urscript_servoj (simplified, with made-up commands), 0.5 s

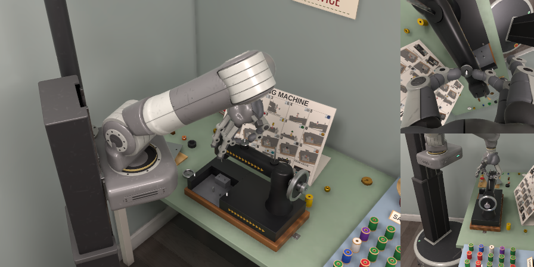R joints 48 53 79 131 -85 70 -127, 438 109 272, 0 0 -100, -100 0 0, 22, tips 0 -25 158, 30 95 177, 0 20 160, -30 94 176. Torso joints 863. Base. Camera -83 -1069 1321, 24 75 -62, 95 -32 -2
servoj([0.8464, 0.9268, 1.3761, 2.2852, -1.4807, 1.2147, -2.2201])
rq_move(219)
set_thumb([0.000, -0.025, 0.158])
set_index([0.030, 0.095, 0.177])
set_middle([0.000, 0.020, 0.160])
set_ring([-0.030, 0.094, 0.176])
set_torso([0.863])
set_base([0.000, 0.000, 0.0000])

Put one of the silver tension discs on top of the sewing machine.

servoj([0.8324, 0.9498, 1.3480, 2.2898, -1.5159, 1.2027, -2.1948])
rq_move(243)
set_thumb([0.000, -0.021, 0.157])
set_index([0.030, 0.095, 0.176])
set_middle([0.000, 0.013, 0.158])
set_base([0.000, 0.000, -0.0003])
